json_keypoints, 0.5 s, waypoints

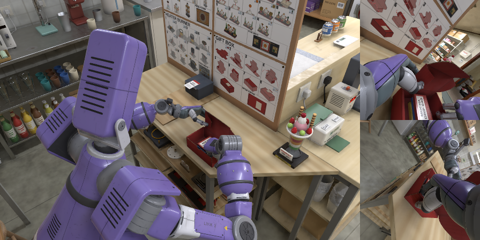R 508 -34 890, 35 0 -94, -6 100 -2, 0, tips 15 38 123, 23 54 125, 8 52 125, -10 43 55. L 581 93 956, 0 -95 -30, -100 0 0, 7, tips 14 -40 121, 18 -61 124, 4 -63 124, -12 -66 121. Base. Camera -83 -570 1800, 46 60 -66, 76 -65 -6
{"right": {"points": [465.8, -34.3, 1002.8, 508.4, -44.4, 890.6, 507.2, -24.4, 890.1], "thumb": [15.0, 37.9, 123.2], "index": [22.6, 53.8, 125.4], "middle": [7.7, 52.4, 124.9], "ring": [-10.4, 42.8, 55.4]}, "left": {"points": [580.7, 207.7, 992.2, 567.6, 93.3, 955.8, 594.7, 93.4, 955.9], "thumb": [14.0, -39.8, 121.3], "index": [17.7, -60.9, 124.3], "middle": [3.9, -62.8, 124.0], "ring": [-12.2, -65.7, 120.9]}, "base": [0.0, 0.0, 0.000]}

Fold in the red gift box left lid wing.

{"right": {"points": [465.6, -34.6, 996.1, 507.5, -45.6, 883.7, 506.1, -25.7, 883.0], "thumb": [17.1, 72.9, 104.2], "index": [19.7, 35.3, 116.3], "middle": [4.4, 36.9, 115.4]}, "left": {"points": [561.4, 221.0, 986.5, 528.5, 106.5, 950.0, 595.4, 106.8, 950.1], "thumb": [14.9, -15.6, 124.3], "index": [20.1, -76.5, 125.4], "middle": [3.9, -77.3, 125.1], "ring": [-12.2, -77.8, 121.6]}, "base": [0.0, 0.1, 0.000]}
